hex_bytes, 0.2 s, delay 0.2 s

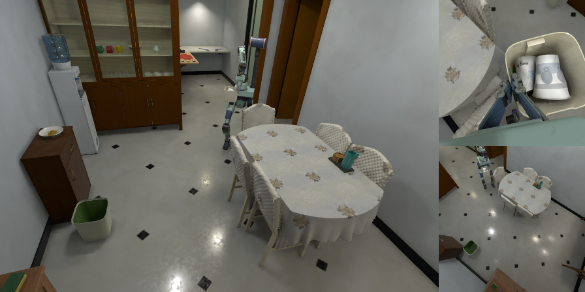R 255 900 2478, -14 90 -40, -97 -5 23, 3. Base. Camera 2031, 3 55 83, 100 -6 0

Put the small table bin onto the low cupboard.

800800800800800800FFD7AD79E7AE
